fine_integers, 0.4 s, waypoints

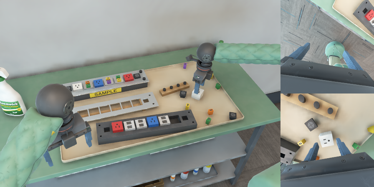R 719 -365 69, 0 0 -100, 41 -91 0, 59. L 544 344 313, 0 0 -100, 0 -100 0, 110. Camera 52 432 1004, 59 -40 -70, -55 -83 1
71908,-36537,6905,30681,6649,-9,5883,54447,34444,31302,-31405,-5,36,11000

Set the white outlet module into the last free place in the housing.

71964,-36306,4531,30675,6671,-7,5943,54417,34465,31314,-31402,-15,16,11000
